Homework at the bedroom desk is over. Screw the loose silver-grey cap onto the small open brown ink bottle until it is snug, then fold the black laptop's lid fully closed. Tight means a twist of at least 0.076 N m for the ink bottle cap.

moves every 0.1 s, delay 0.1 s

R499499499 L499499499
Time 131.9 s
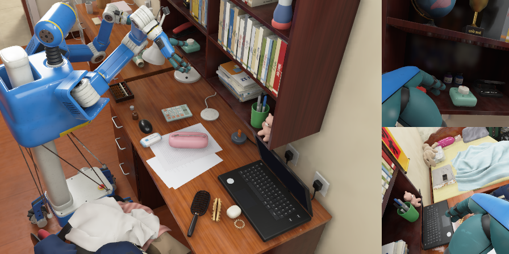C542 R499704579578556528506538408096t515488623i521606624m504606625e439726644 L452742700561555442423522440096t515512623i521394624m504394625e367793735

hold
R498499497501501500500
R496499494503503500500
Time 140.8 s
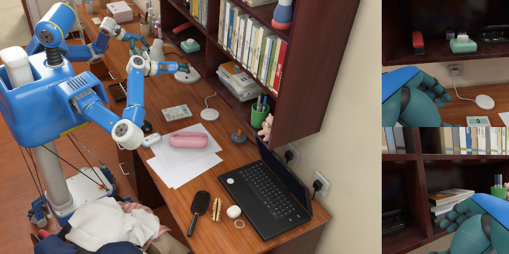C542 R491748622546560566589474461045t515518624i521577625m504578625e442757523 L441769688541579454423502436039t515481625i521427625m504427625e365795735

R488525510502485510500 L491524493504498508500t501488498i500508499m500504499e492487512
R487527510502484510500 L492525493504498508500t500503501i500498501m500499501e496491507
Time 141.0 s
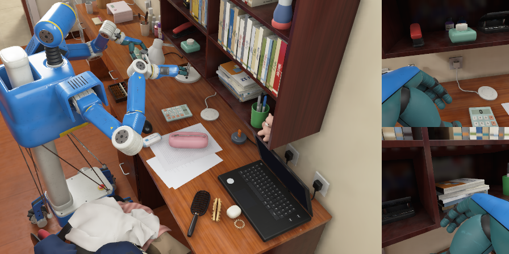C542 R489753624534561571594482471049t515515624i521579625m504578625e441764523 L439775686536582456424499435032t515476623i521430625m504429625e363792738

R487528509503484509500 L492524493504499507500m500498501e496492506
R485529509503484509500 L491524494505499507500t499506501e497490506
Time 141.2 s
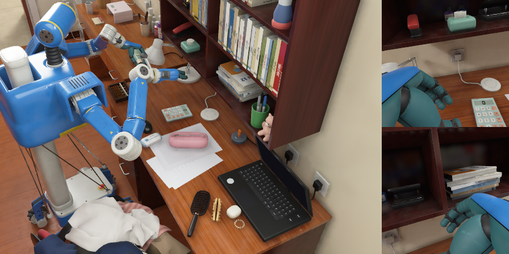C542 R486760626521562576598489483049t515515624i521579625m504578625e440772522 L438781685532586460425497434030t516475624i521431625m504429625e362790740

R484530509503485509500 L491525495505498507500i500498500e499492504
R483532510503484508500 L491526494505498507500e500490504
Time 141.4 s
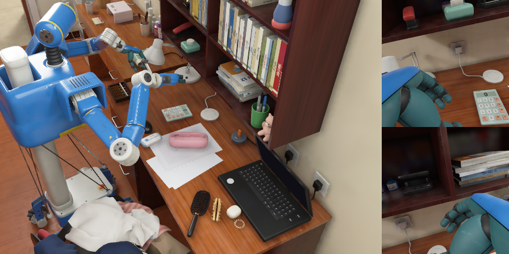C542 R483765628511562578599494491049t515515624i521579625m504578625e437779522 L437785684529588462425496434035t515478624i521428626m504428625e361788741

R481534510503484508500 L492525494505499507500e501490504
R479536510503484507500 L492525495505499506500e502491502
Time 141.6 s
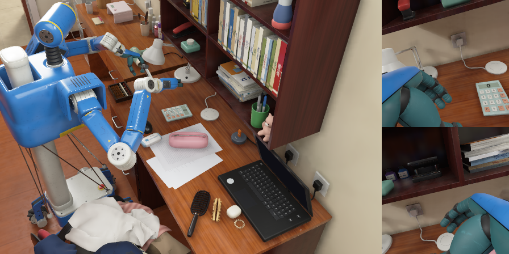C542 R478774631494559580600502506049t515515624i521579625m504578625e434785521 L434793683524591467427495432036t515479624i521428626m504428625e361786742

R477539510504483507500 L491526495506498506500e504490502
R476540510504484505500 L491525496506498506500e506489500
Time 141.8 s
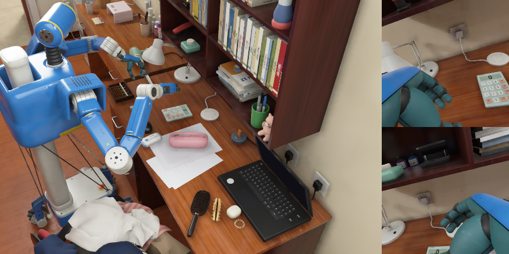C542 R473782633481557580598507518049t515515624i521579625m504578625e430791521 L433799682520594471428494431036t515479624i521428626m504428625e361784743

R474541511503484504500 L492525496506498506500e507486501
R472543511503485502500 L491525496506498506500e509483500
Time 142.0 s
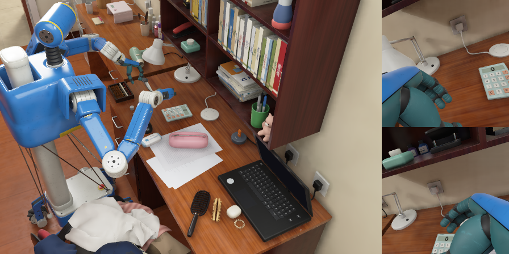C542 R469789634472554579596509527049t515515624i521579625m504578625e426796521 L431803681517595475429494430036t515479624i521428626m504428625e362782743

R472542511503486501500 L491524496507498506500e512486498
R470542511503487499500 L491524496507498505500e513489495
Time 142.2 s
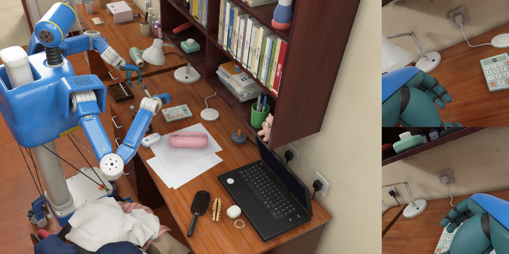C542 R461801637460551576591510541049t515515624i521579625m504578625e422800521 L429810680512597481431495428036t515479624i521428626m504428625e364778743

R469541511502488498500 L491524496507497505500e515488494
R470539511502489496500 L491523496506497505500e515489493
